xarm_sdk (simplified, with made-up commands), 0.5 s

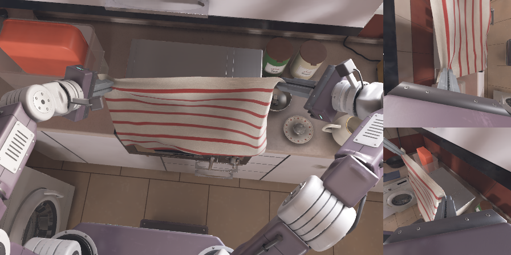R 523 -295 1436, 44 62 -64, 88 -45 16, 2. L 491 142 1407, 57 -22 -79, -76 24 -61, 3. Camera 158 -109 2122, 32 4 -95, 10 -99 0
right.set_servo_cartesian([523.5, -295.0, 1435.9, 165.7, -48.3, 73.7])
right.set_gripper_position(16)
left.set_servo_cartesian([491.2, 141.8, 1407.2, -142.5, -1.5, -108.9])
left.set_gripper_position(21)

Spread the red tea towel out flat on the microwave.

right.set_servo_cartesian([605.9, -296.8, 1365.2, 175.7, -59.1, 54.8])
right.set_gripper_position(0)
left.set_servo_cartesian([566.9, 143.4, 1344.5, -142.2, -1.1, -108.6])
left.set_gripper_position(0)
